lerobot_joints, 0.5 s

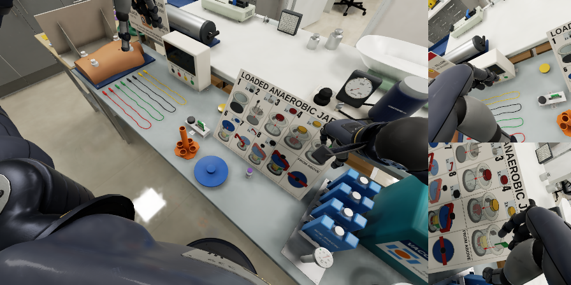R joints 74 47 -73 133 48 -88 48, 463 -135 251, 11 -22 -97, 89 47 -1, 34, tips 15 13 125, 15 80 125, 6 44 74, -10 40 66, -21 39 60. L joints 91 78 -51 117 85 -97 37, 446 360 454, 0 0 -100, -100 0 0, 96, tips 15 12 123, 21 -106 124, 4 -106 125, -13 -107 122, -28 -104 102. Torso joints 731. Base. Camera 116 30 651, 52 24 -82, 42 -91 0
{"right_j1.pos": 73.7, "right_j2.pos": 47.5, "right_j3.pos": -73.5, "right_j4.pos": 132.7, "right_j5.pos": 47.8, "right_j6.pos": -88.0, "right_j7.pos": 47.7, "right_grip.pos": 35, "right_thumb_x.pos": 14.7, "right_thumb_y.pos": 13.3, "right_thumb_z.pos": 124.8, "right_index_x.pos": 14.7, "right_index_y.pos": 80.0, "right_index_z.pos": 125.1, "right_middle_x.pos": 6.4, "right_middle_y.pos": 43.6, "right_middle_z.pos": 74.5, "right_ring_x.pos": -9.9, "right_ring_y.pos": 40.4, "right_ring_z.pos": 66.2, "right_little_x.pos": -21.4, "right_little_y.pos": 39.1, "right_little_z.pos": 59.7, "left_j1.pos": 91.2, "left_j2.pos": 77.5, "left_j3.pos": -50.8, "left_j4.pos": 117.3, "left_j5.pos": 85.4, "left_j6.pos": -96.9, "left_j7.pos": 37.0, "left_grip.pos": 100, "left_thumb_x.pos": 15.1, "left_thumb_y.pos": 12.0, "left_thumb_z.pos": 123.1, "left_index_x.pos": 21.1, "left_index_y.pos": -105.7, "left_index_z.pos": 124.2, "left_middle_x.pos": 4.0, "left_middle_y.pos": -106.2, "left_middle_z.pos": 125.3, "left_ring_x.pos": -12.5, "left_ring_y.pos": -106.9, "left_ring_z.pos": 121.5, "left_little_x.pos": -28.1, "left_little_y.pos": -104.4, "left_little_z.pos": 102.2, "t1.pos": 730.6, "forward.pos": 0.0, "left.pos": 0.0, "turn_left.pos": 0.0}

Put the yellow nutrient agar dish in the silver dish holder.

{"right_j1.pos": 73.7, "right_j2.pos": 47.6, "right_j3.pos": -73.5, "right_j4.pos": 132.8, "right_j5.pos": 47.7, "right_j6.pos": -88.0, "right_j7.pos": 47.8, "right_grip.pos": 35, "right_thumb_x.pos": 14.6, "right_thumb_y.pos": 13.4, "right_thumb_z.pos": 124.5, "right_index_x.pos": 14.7, "right_index_y.pos": 80.1, "right_index_z.pos": 125.2, "right_middle_x.pos": 6.4, "right_middle_y.pos": 43.7, "right_middle_z.pos": 74.6, "right_ring_x.pos": -10.0, "right_ring_y.pos": 40.5, "right_ring_z.pos": 65.8, "right_little_x.pos": -21.1, "right_little_y.pos": 39.3, "right_little_z.pos": 59.5, "left_j1.pos": 91.3, "left_j2.pos": 77.5, "left_j3.pos": -50.8, "left_j4.pos": 117.4, "left_j5.pos": 85.4, "left_j6.pos": -97.0, "left_j7.pos": 37.0, "left_grip.pos": 100, "left_thumb_x.pos": 15.1, "left_thumb_y.pos": 12.0, "left_thumb_z.pos": 123.1, "left_index_x.pos": 21.1, "left_index_y.pos": -105.7, "left_index_z.pos": 124.2, "left_middle_x.pos": 4.0, "left_middle_y.pos": -106.2, "left_middle_z.pos": 125.3, "left_ring_x.pos": -12.5, "left_ring_y.pos": -106.9, "left_ring_z.pos": 121.5, "left_little_x.pos": -28.1, "left_little_y.pos": -104.4, "left_little_z.pos": 102.2, "t1.pos": 730.6, "forward.pos": 0.0, "left.pos": 0.0, "turn_left.pos": 17.9}
